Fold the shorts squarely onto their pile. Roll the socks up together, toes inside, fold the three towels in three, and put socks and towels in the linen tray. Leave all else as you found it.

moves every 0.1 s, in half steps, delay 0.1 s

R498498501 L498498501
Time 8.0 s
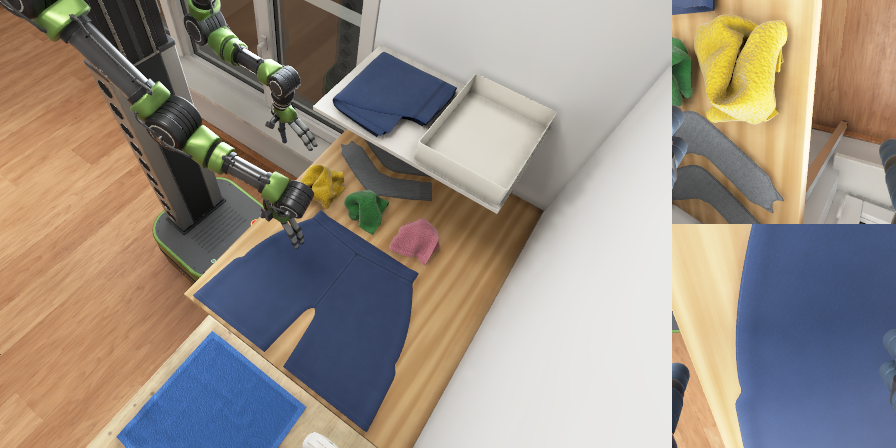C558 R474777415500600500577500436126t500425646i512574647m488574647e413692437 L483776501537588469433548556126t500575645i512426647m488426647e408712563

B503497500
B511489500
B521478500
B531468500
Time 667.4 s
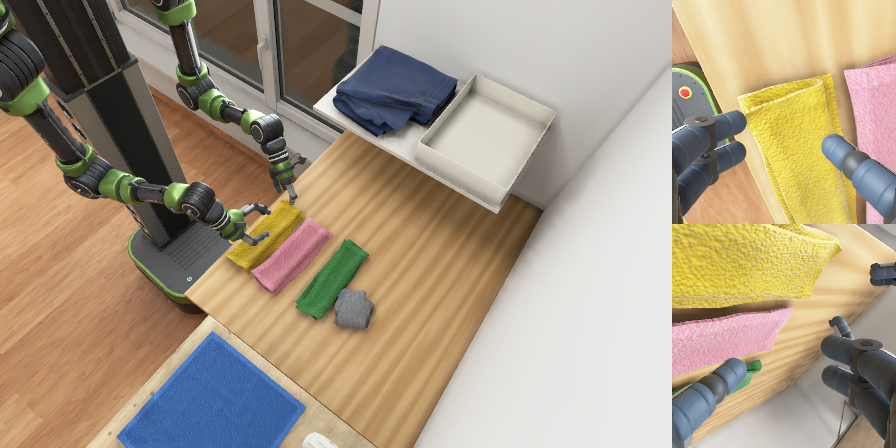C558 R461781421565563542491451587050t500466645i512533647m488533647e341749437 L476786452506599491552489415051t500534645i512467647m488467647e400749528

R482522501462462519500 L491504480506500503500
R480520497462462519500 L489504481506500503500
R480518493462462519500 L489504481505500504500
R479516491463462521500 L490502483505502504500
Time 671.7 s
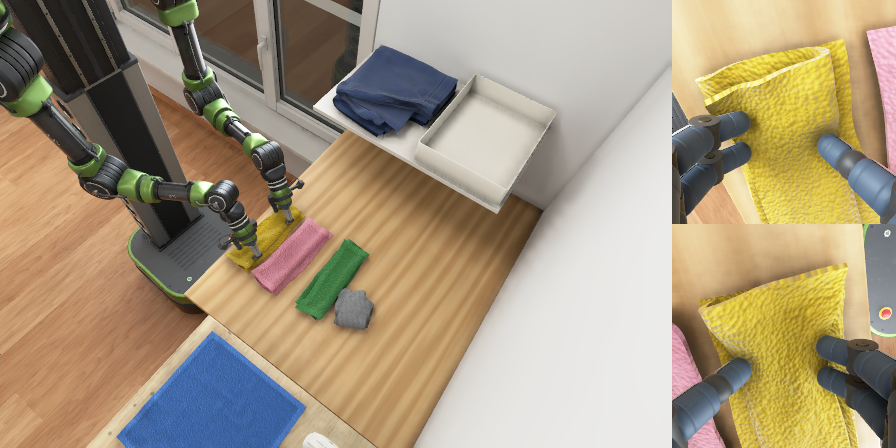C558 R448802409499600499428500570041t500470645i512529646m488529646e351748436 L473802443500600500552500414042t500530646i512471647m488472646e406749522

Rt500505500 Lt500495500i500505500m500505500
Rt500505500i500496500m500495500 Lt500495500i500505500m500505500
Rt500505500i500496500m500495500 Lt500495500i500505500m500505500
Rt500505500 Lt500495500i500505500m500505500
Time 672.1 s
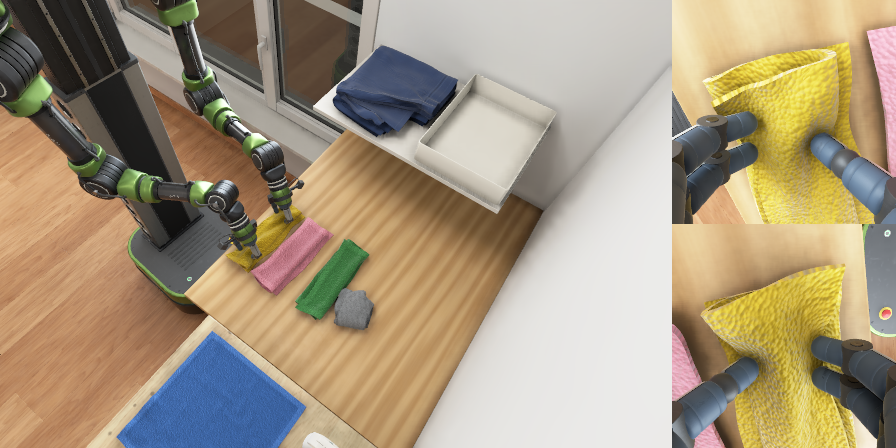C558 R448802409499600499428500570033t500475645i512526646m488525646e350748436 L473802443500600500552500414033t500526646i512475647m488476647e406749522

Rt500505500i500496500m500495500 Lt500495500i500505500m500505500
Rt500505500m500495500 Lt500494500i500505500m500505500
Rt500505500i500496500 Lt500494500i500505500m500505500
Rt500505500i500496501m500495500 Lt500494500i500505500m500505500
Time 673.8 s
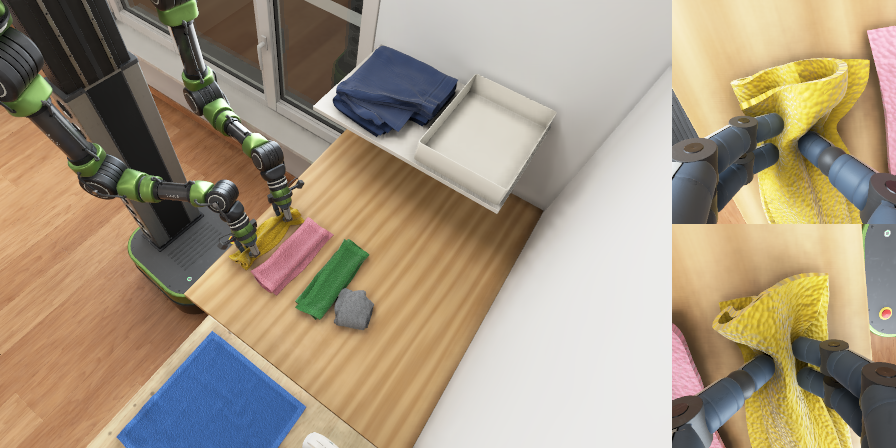C558 R448802409499600499428500570009t500487646i512513647m488514647e350748436 L473802443500600500552500414010t500518646i512492648m488491647e406749522

Ri500488495m500487495 Lt500481492i500513493m500516493
hold
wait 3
R497494499 L498494501
R497486499 L500486500
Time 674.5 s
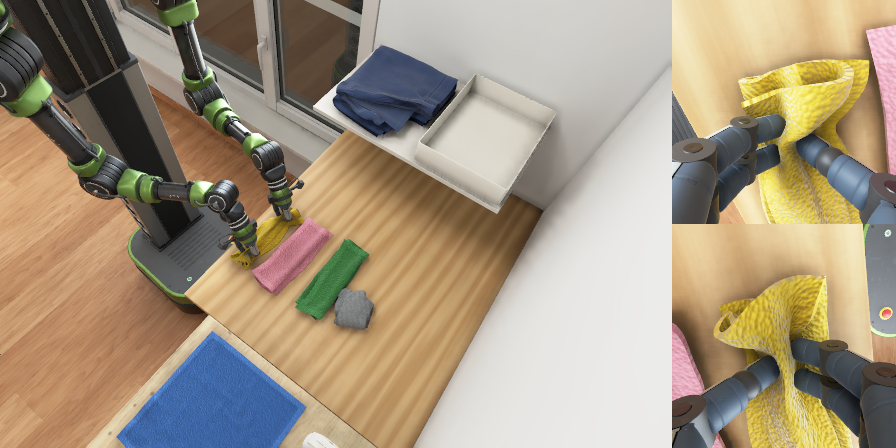C558 R448802409499600499428500570007t500489645i512512646m488513646e350748436 L473802443500600500552500414007t500516645i512493647m488492647e406749522

R497476499 L500474500
R498466501 L500466500
R500460500 L498460501
R500456500 L498458501
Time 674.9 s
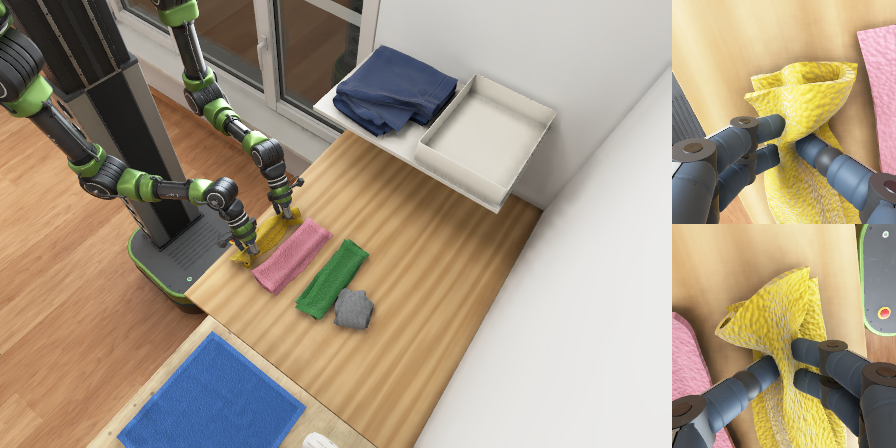C558 R448797409499600499428500570006t500489645i512512646m488513646e351748436 L473797443500600500552500414007t500516645i512493647m488492647e406749522

R500456500 L499456503
R501458502 L501456502
R501458502 L501458502
R501458502 L503458501
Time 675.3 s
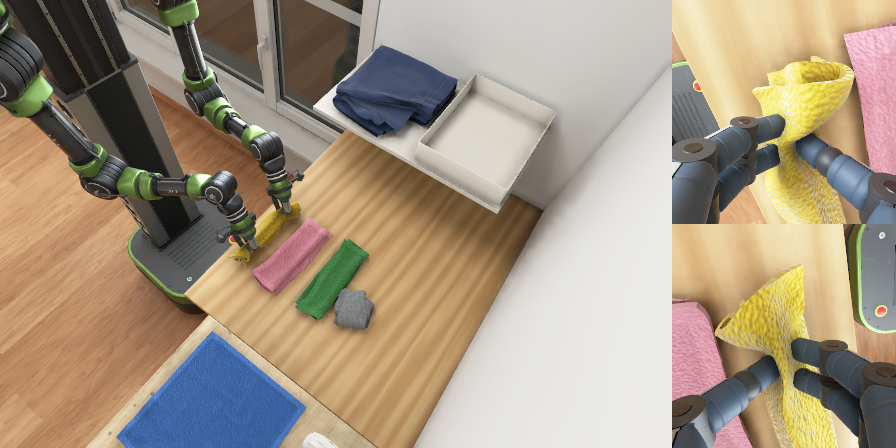C558 R448790409499600499428500570006t500489645i512512646m488512646e352747436 L473790443500600500552500414007t500516645i512493647m488492647e407749522

R501458502 L503458501
R501458502 L501458502
R503456501 L501458502
R502458499 L501458502
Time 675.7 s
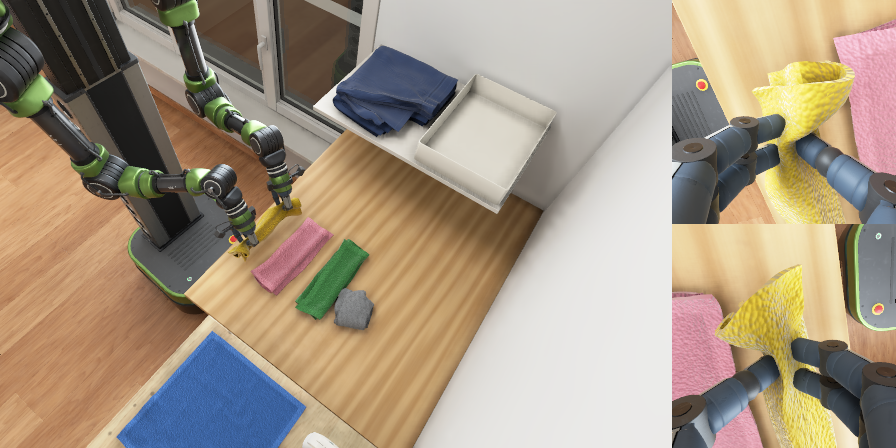C558 R449783409499600499428500570006t500489645i512512646m488512646e353747436 L474783443500600500552500414007t500516645i512493647m488492647e408749520

R502464499 L500464500
R500472500 L500472500
L500482500
hold
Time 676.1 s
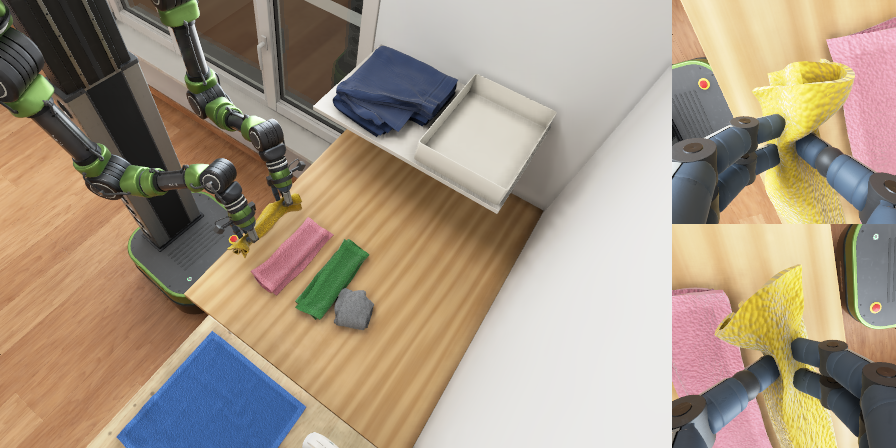C558 R449778409499600499428500570006t500489645i512512646m488512646e355747436 L474778443500600500552500414007t500516645i512493647m488492647e409749519

hold
R498498501
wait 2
R498496501 L498496501
R498488501e502488499 L498488501e500488500
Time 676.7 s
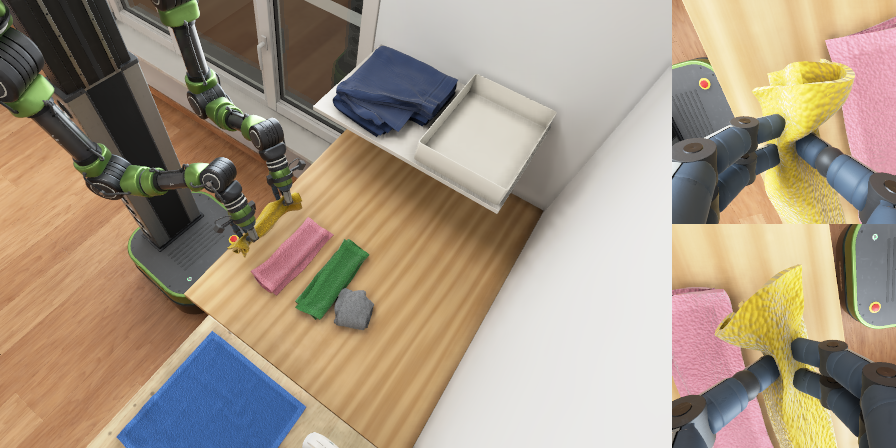C558 R449778409499600499428500570006t500489645i512512646m488512646e355747436 L474778443500600500552500414007t500516645i512493647m488492647e409749519

R498474501e500474500 L498474501e500474500
R498458501e500458500 L498460501e500458500
R497446499e502450499 L498446501e502450499
R497434499e504446500 L498434501e503446496
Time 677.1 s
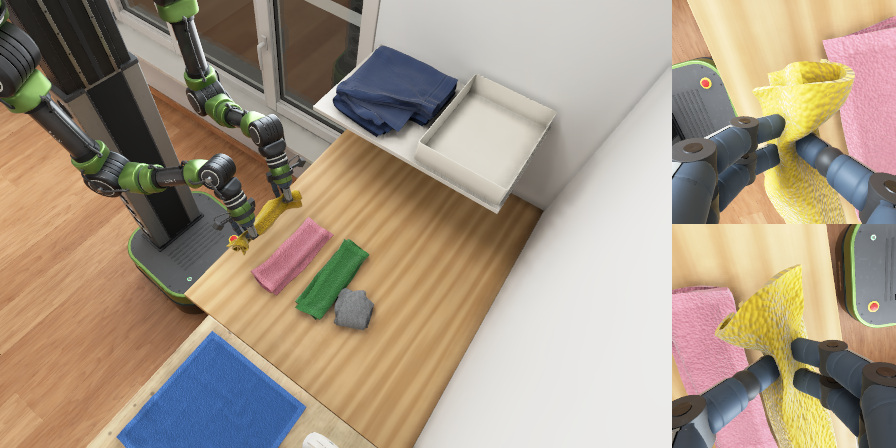C558 R449772409499600499428500570006t500489645i512512646m488512646e355741436 L474772443500600500552500414007t500516645i512493647m488492647e409743519

R497432499e504444500 L498432501e504446495
R498436501e504444500 L498436501e503446496
R498442501e502446499 L498442501e502446499
R498448501e500446500 L498448501e500446500
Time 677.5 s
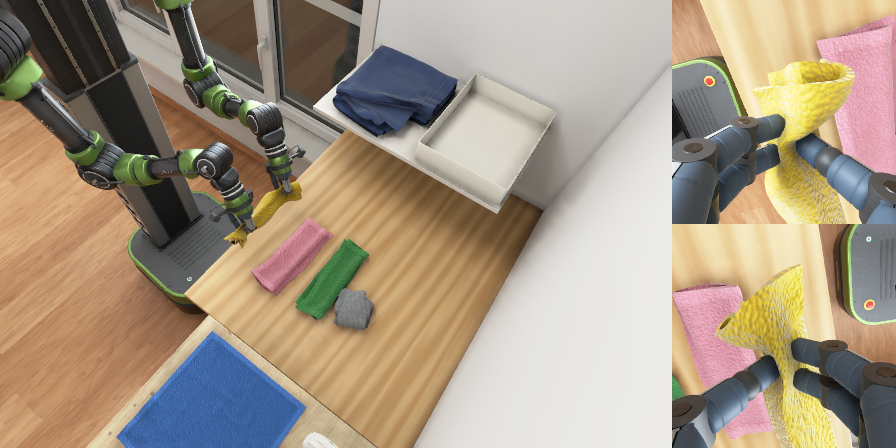C558 R449761409499600499428500570006t500489645i512512646m488512646e356732436 L474761443500600500552500414007t500516645i512493647m488492647e410734518

R498448501e500446500 L498448501e500446500
R497448502e500446500 L498448501e500446500
R497446502e500446500 L498446501e500446500
R497442499e502446499 L498442501e502446499
